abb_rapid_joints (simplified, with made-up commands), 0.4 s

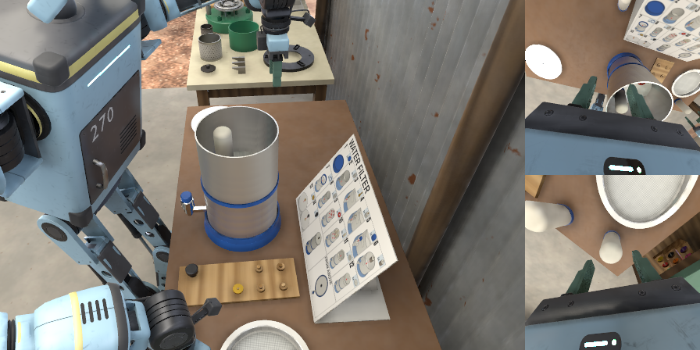R joints 91 70 -105 105 -101 66 -37, 393 -407 160, -1 1 -100, 96 -27 -1, 68. L joints 114 52 -85 111 101 -100 -99, 420 243 433, 0 0 -100, 34 -94 0, 55. Torso joints 496. Base. Camera 612 -654 962, -18 70 -69, 97 24 -1
T_ROB_R: MoveAbsJ [90.5,70.4,-105.0,105.2,-101.2,65.5,-36.7], v10, fine, tool0;
T_ROB_R: g_MoveTo 68.2;
T_ROB_L: MoveAbsJ [113.9,51.5,-85.4,111.4,101.4,-99.6,-98.7], v10, fine, tool0;
T_ROB_L: g_MoveTo 54.8;
Set_torso [495.6];
Set_base [0.0,0.0,0.0];

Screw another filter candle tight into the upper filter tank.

T_ROB_R: MoveAbsJ [89.9,69.1,-108.1,103.6,-102.2,61.9,-36.0], v40, fine, tool0;
